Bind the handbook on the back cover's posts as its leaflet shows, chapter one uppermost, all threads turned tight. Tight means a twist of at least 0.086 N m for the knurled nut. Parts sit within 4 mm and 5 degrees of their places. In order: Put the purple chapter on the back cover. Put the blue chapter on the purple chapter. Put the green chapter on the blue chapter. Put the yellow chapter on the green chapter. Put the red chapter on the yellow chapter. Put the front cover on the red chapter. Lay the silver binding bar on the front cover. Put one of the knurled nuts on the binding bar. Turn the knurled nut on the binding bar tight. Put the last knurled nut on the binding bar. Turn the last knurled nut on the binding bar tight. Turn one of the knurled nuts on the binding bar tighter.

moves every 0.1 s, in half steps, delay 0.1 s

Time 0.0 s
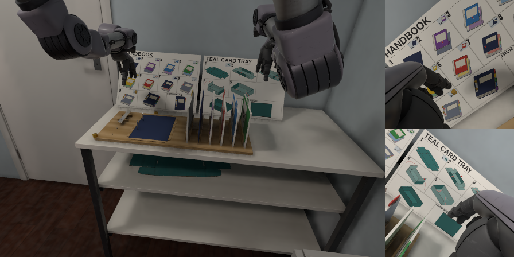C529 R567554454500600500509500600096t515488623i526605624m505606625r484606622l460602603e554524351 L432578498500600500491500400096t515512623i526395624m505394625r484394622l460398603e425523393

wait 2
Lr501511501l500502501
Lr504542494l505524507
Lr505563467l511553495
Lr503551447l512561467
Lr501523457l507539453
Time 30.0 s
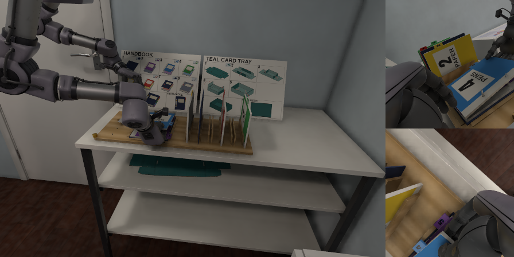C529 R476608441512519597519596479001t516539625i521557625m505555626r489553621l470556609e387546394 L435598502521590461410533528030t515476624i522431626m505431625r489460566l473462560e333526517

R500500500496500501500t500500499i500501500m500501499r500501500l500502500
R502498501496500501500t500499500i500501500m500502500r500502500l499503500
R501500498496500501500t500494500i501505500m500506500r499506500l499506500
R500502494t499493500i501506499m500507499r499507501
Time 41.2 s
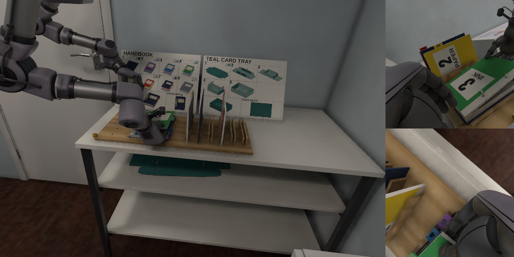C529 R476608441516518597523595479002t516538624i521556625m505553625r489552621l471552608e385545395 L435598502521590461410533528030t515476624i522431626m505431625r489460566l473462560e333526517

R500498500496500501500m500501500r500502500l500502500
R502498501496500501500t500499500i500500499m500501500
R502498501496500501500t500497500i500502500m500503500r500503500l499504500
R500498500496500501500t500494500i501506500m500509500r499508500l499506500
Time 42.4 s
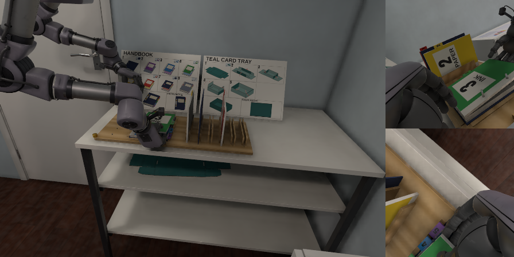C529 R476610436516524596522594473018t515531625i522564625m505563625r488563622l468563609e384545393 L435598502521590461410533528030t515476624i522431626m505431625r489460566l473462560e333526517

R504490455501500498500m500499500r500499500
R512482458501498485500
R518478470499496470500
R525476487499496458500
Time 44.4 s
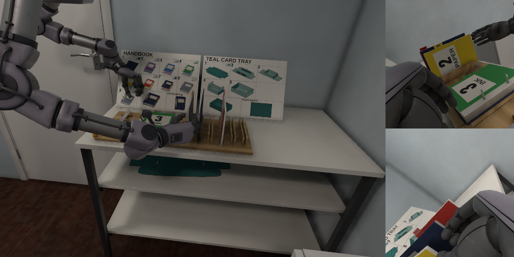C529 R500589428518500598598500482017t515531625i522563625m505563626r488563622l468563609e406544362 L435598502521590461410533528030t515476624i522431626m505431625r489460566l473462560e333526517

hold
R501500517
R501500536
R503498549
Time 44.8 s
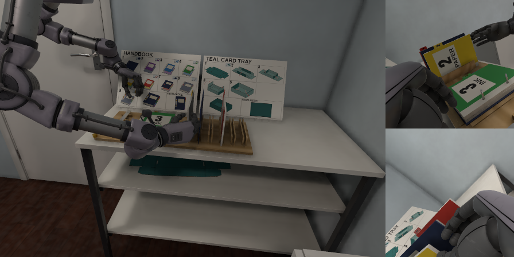C529 R500588430518500598598500482017t515531625i522563625m505563626r488563622l468563609e406544363 L435598502521590461410533528030t515476624i522431626m505431625r489460566l473462560e333526517

R504498546
R501500528
hold
R500500500
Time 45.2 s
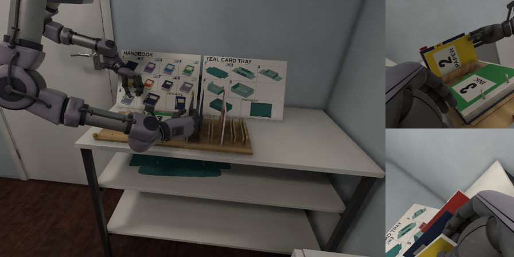C529 R500588438518500598598500482017t515531625i522563625m505563626r488563622l468563609e404547371 L435598502521590461410533528030t515476624i522431626m505431625r489460566l473462560e333526517

hold
Rt500503500i500499500m500498500r500498500l500498500
Rt500506500i500495500m500494500r500495500l501495500
Rr500495500
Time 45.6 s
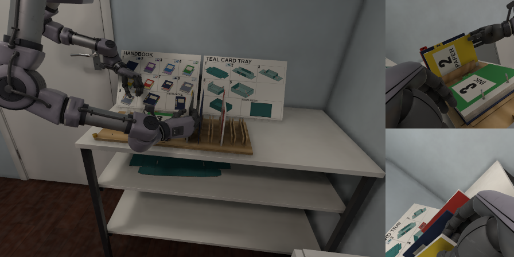C529 R501588438518500598598500482015t515532625i522562625m505562626r488562622l469563609e404547371 L435598502521590461410533528030t515476624i522431626m505431625r489460566l473462560e333526517

Rt500506500i500495500m500494500r500494500l501495500
Rt500506500i500495500m500494500r500494500l501495500
Rt500506500i500495500m500494500r501494500l501495500
Rt500501499i499495500m500499499r500500499l501495500
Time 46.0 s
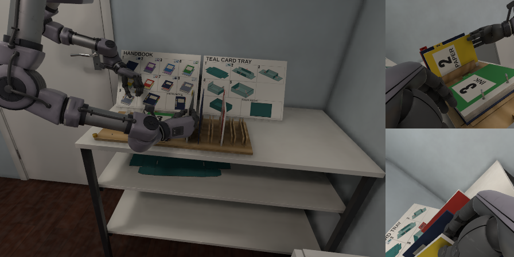C529 R501588438518500598598500482003t515537626i521556626m505555627r489555623l470556610e404547371 L435598502521590461410533528030t515476624i522431626m505431625r489460566l473462560e333526517

Rt501511497i500497499m500497498r500497499l500499500
Rt502525490i499491496m500494496r500496498l500498499
Rt504536483i499486493m500490496l500497499
Rt505538480i499483491m500489494r500494497l500497499
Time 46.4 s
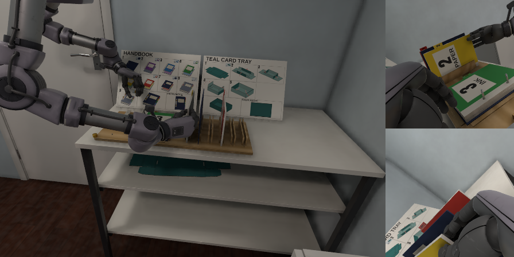C529 R501588438518500598598500482001t515539625i521555625m505555626r489555622l470555610e404547371 L435598502521590461410533528030t515476624i522431626m505431625r489460566l473462560e333526517

R498492499496500501500i499482492l500497499
R498480499491500501500t506536481m500488494l500497499
R497462501486500504500l500497499
R497450501484500505500l500497499
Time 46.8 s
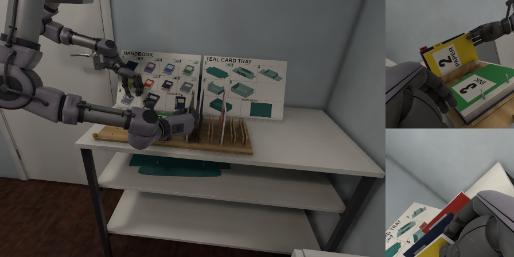C529 R500585438517506598599499483000t514540625i521554625m505554626r489555622l470555609e401546370 L435598502521590461410533528030t515476624i522431626m505431625r489460566l473462560e333526517

R499438502482500503500
R500426500484502503500
R500418500486502504500r500495498l499498499
R500420500489502509500
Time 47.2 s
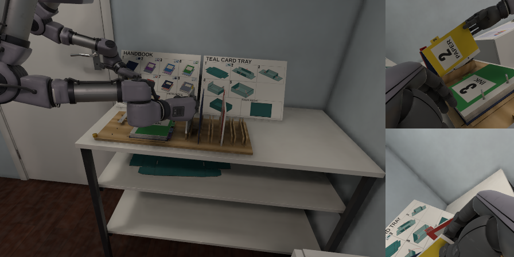C529 R500573438517517597599499483000t514539625i521554625m505554626r489554622l470555609e394544373 L435598502521590461410533528030t515476624i522431626m505431625r489460566l473462560e333526517

R497424501496496526500m500489495l499499500
R494436500507492544500
R492464499514490555500
R490490499517490558500
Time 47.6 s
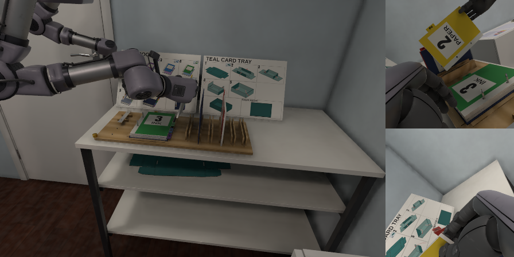C529 R499559438507521598596525488000t515540625i521555626m505554626r489553621l470554609e391544377 L435598502521590461410533528030t515476624i522431626m505431625r489460566l473462560e333526517

R487510502518490561500
R480522502520490561500
R472536503523492560500
R463546503525496559500
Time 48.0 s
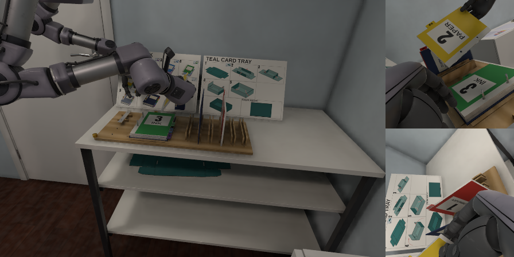C529 R495562438495510599581559498000t515539625i521555626m505554626r489553621l470554609e396544370 L435598502521590461410533528030t515476624i522431626m505431625r489460566l473462560e333526517

R453560504525500559500
R446570505524504556500t506537481i499481491r500498499l500499500
R442584504523506554500
R444592505519508550500
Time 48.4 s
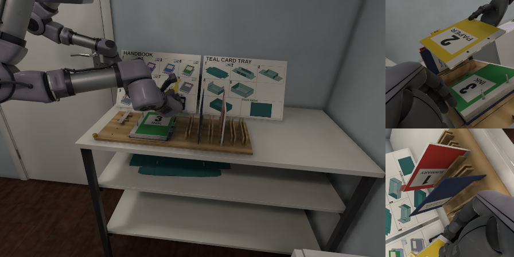C529 R484576439498488599547588512000t515539625i521554625m505554626r489554621l471553609e394542367 L435598502521590461410533528030t515476624i522431626m505431625r489460566l473462560e333526517

R454594504515508543500
R463590505510508535500
R478568503505506523500
R487544500500504513500
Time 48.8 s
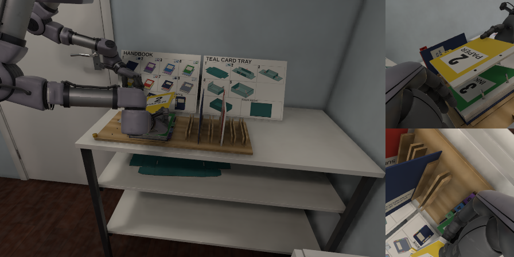C529 R477592440507481598526595517000t514539625i521554625m505554626r489554621l471553609e392543371 L435598502521590462410533528030t515476624i522431626m505431625r489460566l473462560e333526517

R496518499500500506500
R500506500
R502500501500500500500t508538480i499483492m500490495l500499500
hold
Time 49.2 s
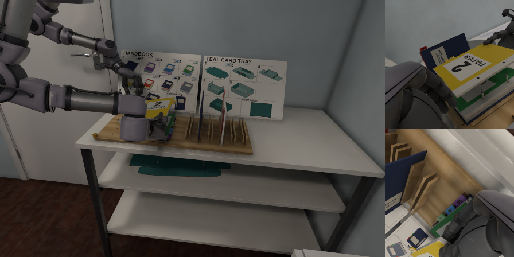C529 R476596440508481598522596517000t514539625i521553625m505554626r489554621l471553609e392544374 L435598502521590461410533528030t515476624i522431626m505431625r489460566l473462560e333526517

hold
R499506502497500503500
R499512502494500504500
R499516504494500504500
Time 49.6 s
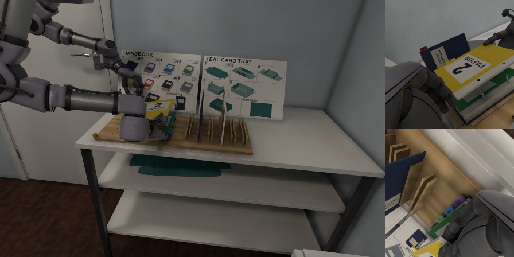C529 R476597440508483598522596515000t515539625i521554625m505554625r489554621l471552609e392544374 L435598502521590461410533528030t515476624i522431626m505431625r489460566l473462560e333526517

R499518504495500503500
R499518502
R500518500497500501500
R500516500495500503500
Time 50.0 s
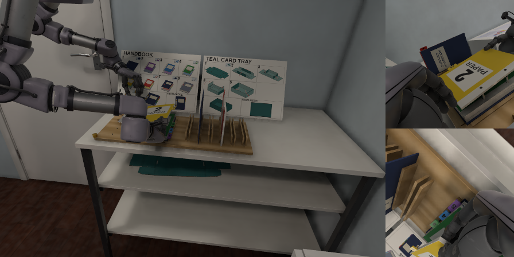C529 R476601441509486599520597512000t515539625i521554625m505554625r489554621l471552609e392545377 L435598502521590461410533528030t515476624i522431626m505431625r489460566l473462560e333526517

R500514500491502503500
R499512502480504502500
R499510502470506503500r500499500l500499500
R499508502465506503500
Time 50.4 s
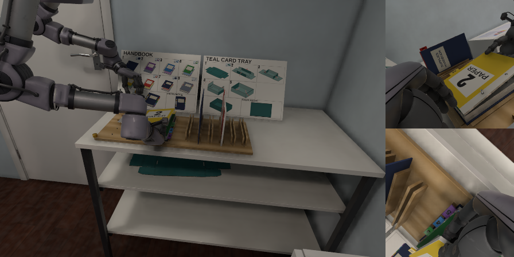C529 R476604441511500599519598498000t515539625i521554625m505554625r489554621l471552609e390546383 L435598502521590461410533528030t515476624i522431626m505431625r489460566l473462560e333526517

R500506500465508503500
R502504501477506501500i498481490r500498499l500499500
hold
hold
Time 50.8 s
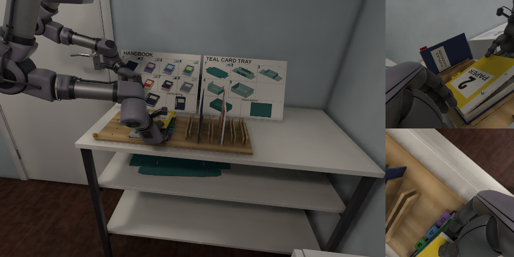C529 R476606441515517598517597481000t516541625i521556625m505554626r489553621l471551609e386545393 L435598502521590461410533528030t515476624i522431626m505431625r489460566l473462560e333526517

R500498500
hold
Rt504527487i499483493m500492496r500499500l500499500
R500500500497500501500t501510497i500494498m500497499r500499500
R500500500496500501500t500499500i500501500m500501500r500501500l500501500
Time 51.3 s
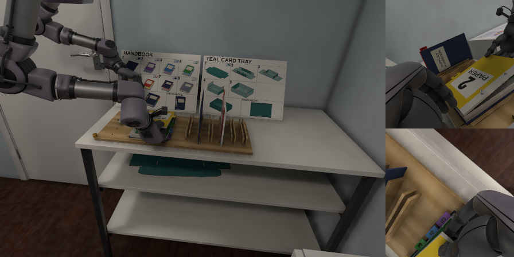C529 R476606440514517597517597480000t516540625i521557626m505555626r489553621l471551609e386545393 L435598502521590461410533528030t515476624i522431626m505431625r489460566l473462560e333526517

R502500501496500501500
R500500500496500501500m500501500r500502500l500502500
R500498500496500501500t500500499i500500499r500502500l500502500
R499498502496500501500t500498499i500502499m500503499r500503500l499504500
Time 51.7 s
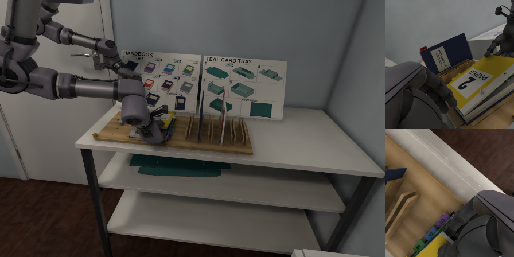C529 R476606441514520597517596478004t516538625i521559626m505556626r489555621l471552609e386545394 L435598502521590461410533528030t515476624i522431626m505431625r489460566l473462560e333526517

R500500500494500500500t500492499i501506499m500507499r499507500l498507500
Rt499491500i501508500m500507500r499507500l499505500
R501502492t499494500i501507500m500504500l499506500
R499506485t499499500l499506500
